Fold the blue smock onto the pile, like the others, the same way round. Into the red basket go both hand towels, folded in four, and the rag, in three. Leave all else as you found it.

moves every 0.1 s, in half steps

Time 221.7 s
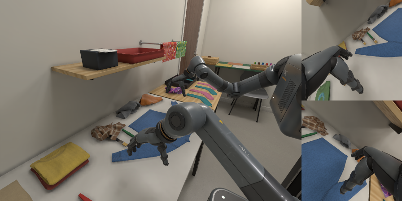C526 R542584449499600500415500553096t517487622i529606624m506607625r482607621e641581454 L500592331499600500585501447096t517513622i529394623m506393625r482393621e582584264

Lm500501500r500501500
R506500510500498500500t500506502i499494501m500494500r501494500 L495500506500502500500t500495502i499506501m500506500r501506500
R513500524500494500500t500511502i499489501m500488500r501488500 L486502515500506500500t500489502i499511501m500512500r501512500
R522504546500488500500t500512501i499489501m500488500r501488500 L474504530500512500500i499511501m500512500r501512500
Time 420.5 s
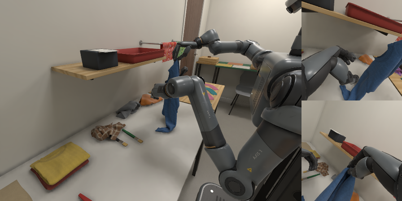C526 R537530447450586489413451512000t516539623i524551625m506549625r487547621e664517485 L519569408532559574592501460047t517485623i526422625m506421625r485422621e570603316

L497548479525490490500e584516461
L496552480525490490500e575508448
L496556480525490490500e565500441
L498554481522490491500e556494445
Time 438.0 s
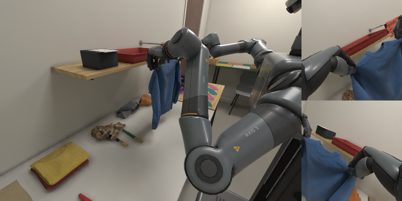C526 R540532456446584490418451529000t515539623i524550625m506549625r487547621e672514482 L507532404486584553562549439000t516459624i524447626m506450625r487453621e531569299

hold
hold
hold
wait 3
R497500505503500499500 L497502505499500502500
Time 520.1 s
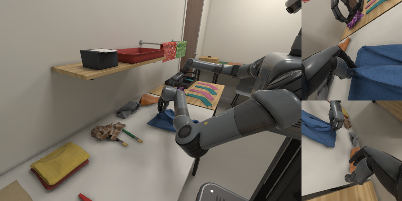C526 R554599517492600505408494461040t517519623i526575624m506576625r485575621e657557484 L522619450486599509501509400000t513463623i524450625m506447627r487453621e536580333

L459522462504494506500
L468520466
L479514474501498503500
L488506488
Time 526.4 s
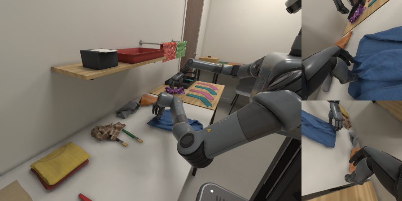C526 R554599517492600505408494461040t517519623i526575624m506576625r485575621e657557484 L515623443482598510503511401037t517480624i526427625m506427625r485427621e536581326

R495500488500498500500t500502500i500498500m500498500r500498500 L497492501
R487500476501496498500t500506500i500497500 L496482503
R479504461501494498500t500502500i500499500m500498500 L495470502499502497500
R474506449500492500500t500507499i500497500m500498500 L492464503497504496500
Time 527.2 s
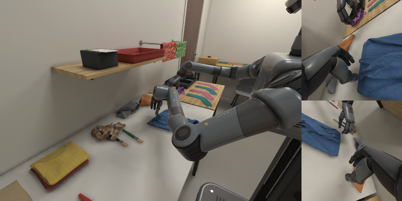C526 R545603500493600505412496453035t517521623i526573624m506573625r485573621e653560483 L510613443486599509498508400037t517480624i526427625m506427625r485427621e531575327

R476520446502492501500 L473492469496510496500
R477524446500492500500 L474496467497510496500
R479530447500492500500 L475500470497508496500e486478480
R478534454500494500500 L477506471496508496500e488482483
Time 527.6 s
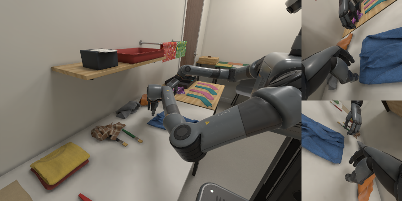C526 R540608488493600505415496448036t517520623i526573624m506573625r485573621e650563482 L505612436489599507492506401037t517480624i526427625m506427625r485427621e528570322

R482538455500494500500 L478516472496508496500
R485538459500494500500 L483526476497508496500
R488534465 L488524483
R493526474500498500500 L495518488498502499500
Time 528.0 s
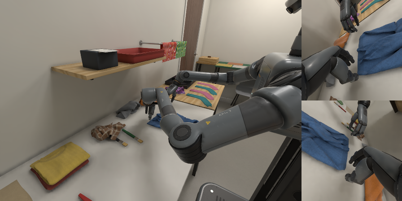C526 R537616480493600505417497445036t517520623i526573624m506573625r485573621e647567480 L501616431492600505486504401037t517480624i526427625m506427625r485427621e527570320

R497512487 L498510495498502499500
hold
R500500500
hold
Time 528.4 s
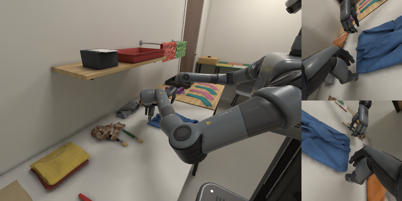C526 R536617478493600505417497444036t517520623i526573624m506573625r485573621e647568479 L501618430492600505486503401037t517480624i526427625m506427625r485427621e527570320

R500500500
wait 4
R499514497 L502514501
R500530496 L502530501
R500536496 L502538501
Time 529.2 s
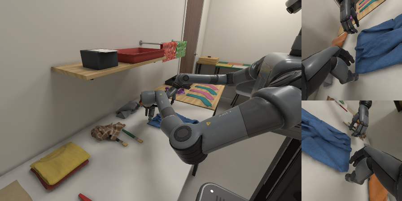C526 R536621478493600505417497444036t517520623i526573624m506573625r485573621e646570478 L501621430492600505485503401037t517480624i526427625m506427625r485427621e528571320

R498534495 L501536503
R499536493 L502536501
R498534495 L502532501
R499520497 L502520501
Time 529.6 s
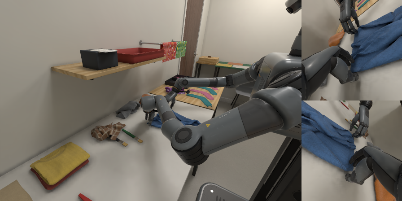C526 R536628477493600505417497445036t517520623i526573624m506573625r485573621e646572477 L502628431492600505485503401037t517480624i526427625m506427625r485427621e530573322

hold
L500500500
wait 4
R500500500 L500500500
R500502500 L500502500
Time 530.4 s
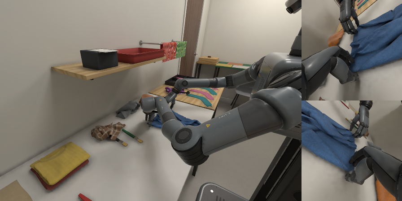C526 R536629476493600505417497445036t517520623i526573624m506573625r485573621e646573476 L501629431492600505486503401037t517480624i526427625m506427625r485427621e530574322

R500504500 L500504500
R500504500 L500506500
R500504500
R500506500 L500504500
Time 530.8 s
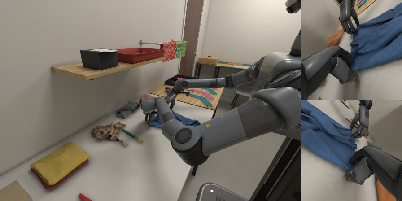C526 R536630476493600505417496445036t517520623i526573624m506573625r485573621e645573476 L501630431492600505486504401037t517480624i526427625m506427625r485427621e530574322

L500504500
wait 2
Rt500501500r500499500 Lm500501500r500501500
Rt500505500i500496500m500495500r501494500 Lt500495500i500505500m500505500r500505500
R500504500500498500500 Lm500505500
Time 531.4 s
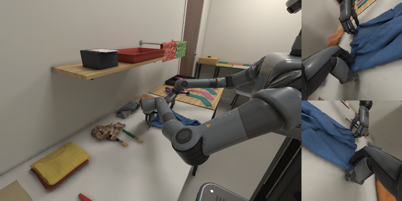C526 R536630476492600505417496445034t517521623i526572624m506572625r485572621e645573476 L501630431492600505486504401035t517479624i526428625m506428625r485428621e530574322

Rt500505500i500496500m500495500r501494500 Lm500505500r500505500
Rt500504500i500496500m500495500r501494500 Lt500496500i500505500m500505500r500505500
Rt500504500i500496500m500495500r501494500 Lt500496500m500505500r500505500
Rt500504500i500496500m500495500r501494500 Lt500496500i500505500m500506500r500505500
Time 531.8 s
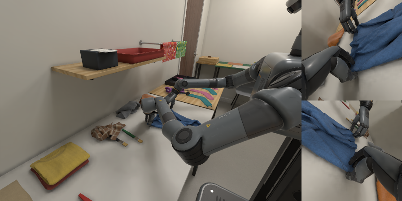C526 R536630476492600505417496444024t517526624i525567625m506565625r486564621e645573476 L501630431492600505486504401024t517474624i525433625m506435625r486435621e530574322

Rt500504500i500496500m500495500r501494500 L498506499t500496500i500505500m500506500r500505500
Rt500504500i500495500m500495500r501494500 Lt500496500i499505500m500506500r500505500
R501506503t500505500m500495500r501494499 Lt500495500i499506500m500506500r500505500
Rt500505500i500495500m500494500r501494499 Lt500495500i499506500m500506500r500505500
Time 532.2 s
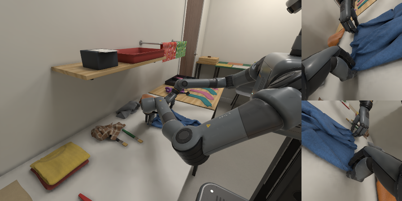C526 R535630476492600504417496444015t517531624i525564625m506560625r487556621e645573476 L501630431492600505485504401013t517469624i525437625m506442625r486441621e530574322

Rt500505500i499495500m500494500r501494500 Lt500495500i499507500m500506500r500505500
Rt500505500i499494500m500494500 L499508497t500495500i499508499m500506499r500506500
Rt500505500i499493499m500494499r500495500 Lt500495500i499509499m500506499r501506500
Rt500505500i499493499m500493499 Lt500495500i500503499m500506500r501506500
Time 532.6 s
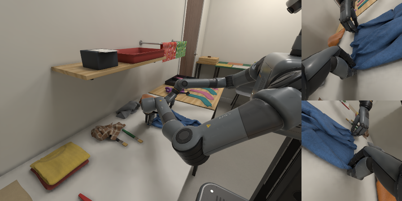C526 R535630476492600504417496444004t517536624i525560625m506554625r487550621e645573476 L502630431492600506485504401002t517464624i524442626m506449625r487448621e530574322

Rt500505500i499492499m500493499 Lt500495500m500504500r500505500
R503506504t500506499i500498499 L497508496t500494500
Rt500507499m500498499 Lt500492499
Rt501512496i499491497m500495497 Lt500491499
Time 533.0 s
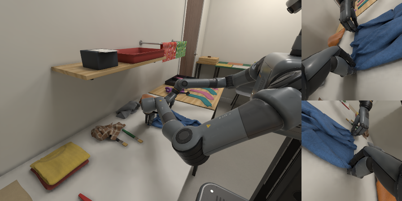C526 R535630476492600504417496444001t516538625i524558625m506551626r487548621e645573476 L502630431492600506485504401000t517461625i524442626m506450626r487453621e530574322

Rt503527488i498482493m500490494 Lt502480492i499513495m500508496
Rt506539478i498474489m500485492 Lt504466483i498522491m500512493
Rt507540476i498475488m500484491 L499506497t506458474i498526488m500516491
hold
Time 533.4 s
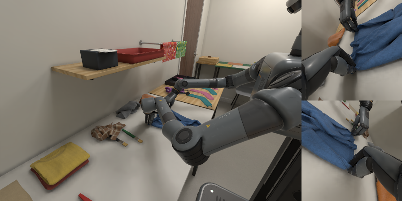C526 R535630476492600504417496444000t515542623i524554625m506552626r487548621e645573476 L502630431492600505486504401000t517457624i524444625m506450626r487453621e530574322

Li498525487
L497508496
hold
hold
hold
hold
L499506497
hold
L498508499
hold
hold
hold
R501508503 L497506496
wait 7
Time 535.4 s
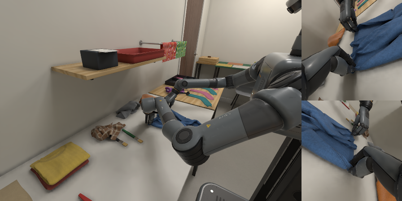C526 R535630476492600505417496444000t515543623i524554625m506552626r487548621e645573476 L502630431492600505485504401000t516455623i524444625m506450626r487453621e530574322

R500500504 L496502498
R496494507 L494496499
R488486510 L488488501
R483482512500502500500 L485482504
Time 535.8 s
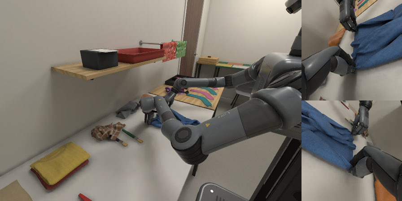C526 R534628477492600504417496444000t515543623i524554625m506552626r487548621e644573476 L500628431492600505486503401000t516455623i524444625m506450626r487453621e530574322

R478486514502504501500 L481484506500498500500
R473494514502504501500 L478494509500496500500
R471498514499504502500t508537478 L477498511502496501500
R471502514499504502500 L475500510502494501500
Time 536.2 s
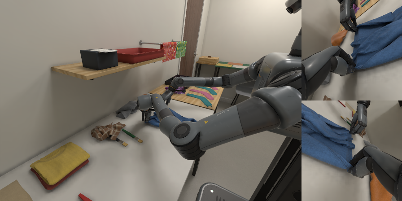C526 R528627480492600504416495446000t515543623i524554625m506552626r487548621e639572476 L495627433492600505488504401000t516455623i524444625m506450626r487453621e529572325

R471500514502504501500 L475500510
R471500513502504501500 L475500510502496501500
R471500514502504501500 L477498511501496503500
R471500513502504501500 L478500509t508462477
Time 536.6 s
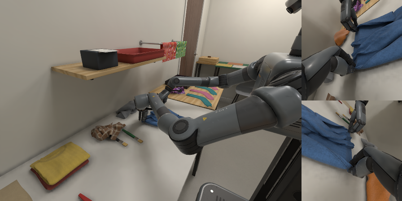C526 R521627483492599506414496449000t515543623i524554625m506552626r487548621e632572475 L490627436491599505491505400000t516455623i524444625m506450626r487453621e529571329

R477498511 L480500508500498500500
R485500508499502502500 L486500506
R493500505
hold
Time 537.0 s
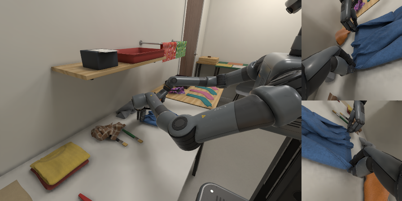C526 R518627485491599505414495450000t515543623i524554625m506552626r487548621e628571474 L488627437491599505492505400000t516455623i524444625m506450626r487453621e528570332

hold
hold
L500500500500498500500
hold
hold
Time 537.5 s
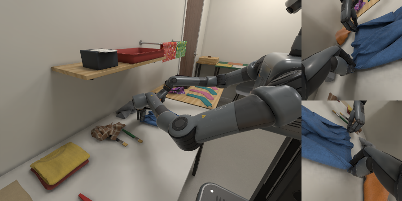C526 R519627485491599505414495450000t515543623i524554625m506552626r487548621e628571474 L488627437491599505493505400000t516455623i524444625m506450626r487453621e529570332

R502500501
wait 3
R500494500497502501500 L500494500503500499500
R497486496495502502500 L501486503505500498500
R496478494491502505500 L502478505509498495500
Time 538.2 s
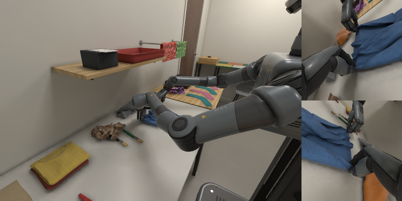C526 R518625484490599504413493451000t515543623i524554625m506552626r487548621e629571474 L488626437492599507493507400000t516455623i524444625m506450626r487453621e528570331

R495476488488502507500 L505476507512496493500
R490480484484504510500 L509478513516496490500
R487486480483504512500 L511484519517496488500
R486492478483504512500 L514492522518496486500
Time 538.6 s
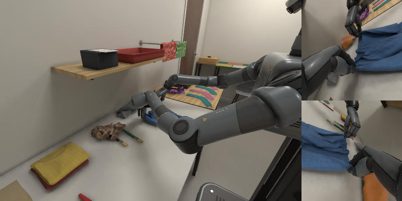C526 R516621481483598493413482454000t515543623i524554625m506552626r487548621e630572474 L490621440499598518496518402000t516455623i524444625m506450626r487453621e529572330

R486498475481504511500 L515498523517496488500
R484502474482504509500 L515500523516496490500
R484504474485504508500 L517504524514496489500
R485508477485504508500 L514510522514496489500
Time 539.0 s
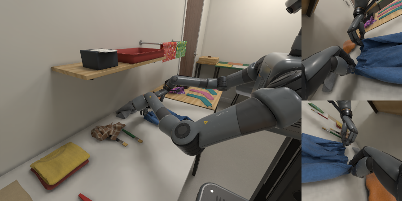C526 R513621475476595482413471459000t515543623i524554625m506552626r487548621e629576471 L493621446506595529501529404000t516455623i524444625m506450626r487453621e532575331

R487516480485504508500 L513514520513496491500
R492518485488504505500 L511516514510498494500
R495512488494502504500 L508512511507498495500
L502508505
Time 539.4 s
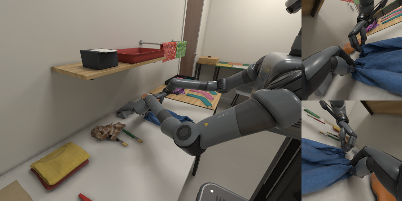C526 R510624471472592474414464464000t515543623i524554625m506552626r487548621e628578468 L496624450511592537505536407000t516455623i524444625m506450626r487453621e534578333

R498502499499500502500
R500500500
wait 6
Rt508535480i498478489m500485492r500501500 Lt507465479i498524489m500514492r500499500
Rt505520490i499489494m500494495r499506501 Lt504480489i499513493m500504495r499493500
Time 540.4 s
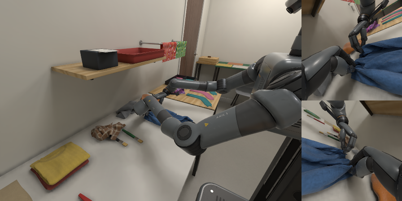C526 R510624471471592474414463464000t515543623i524554625m506552626r487548621e628579468 L495624450511592537505537407000t516455623i524444625m506450626r487453621e534578334

Rt503498499i500504499m500507499r499510500 Lt502504499i500499498m500489500r499490500
Rt502486501i501511500m500513500r499513500 Lt501517501i501491500m500488500r499487500
Rt502483502i501511501m500512499 Lt501519501i501491500m500486499r499492499
Ri501509500r499508500 Lt500516501r499491500
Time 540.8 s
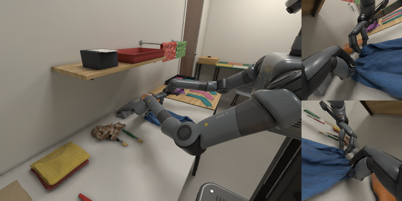C526 R510624471471592474414463464014t517533623i525563625m506563625r486560621e628579468 L495624450511592537505537407013t517467623i525437625m506438625r486440621e534578334

Rt500495500i500503500m500502499 Lt500505500i500497500m500496499
Rr500503500
Rt500501500i500499500m500499500 Li500501500r500499500
hold
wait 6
